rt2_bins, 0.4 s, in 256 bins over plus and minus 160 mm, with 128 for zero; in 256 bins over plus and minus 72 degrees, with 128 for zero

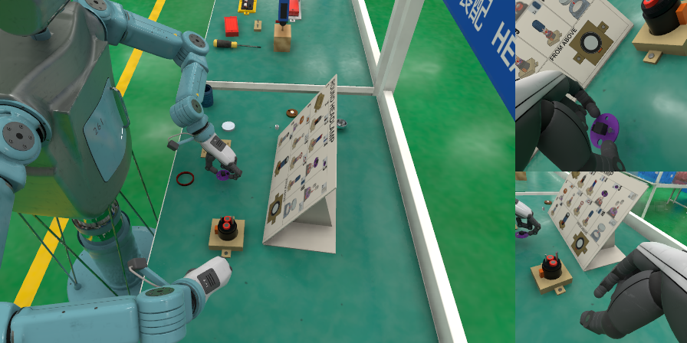R 422 -364 184, -27 40 -88, 83 56 0, 12, tips 16 28 124, 15 66 125, 6 43 74. L 418 27 37, 0 0 -100, -93 36 0, 22, tips 17 -21 107, 17 -72 108, 6 -44 65. Base. Camera 533 -727 904, -1 67 -75, 100 4 1

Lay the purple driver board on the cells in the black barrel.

0 128 128 128 128 128 128 224 128 128 128 128 128 128 128 128 128 117 114 137 128 128 101 237 128 128 128 128 128 128 128 128 128 128 128 128
